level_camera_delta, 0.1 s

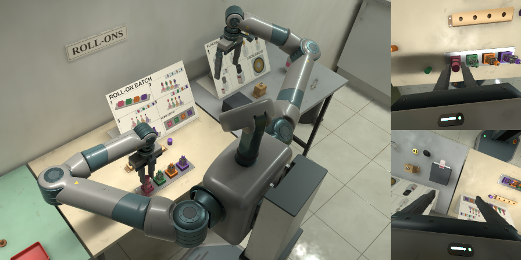R 203 1019 1352, 0 100 1, -63 1 -78, 128. L -117 1252 909, 0 100 0, 71 0 70, 33. Base. Camera 2137, 5 72 69, 100 -6 0

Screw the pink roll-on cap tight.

R500500500 L499500500501429501500 B500500500
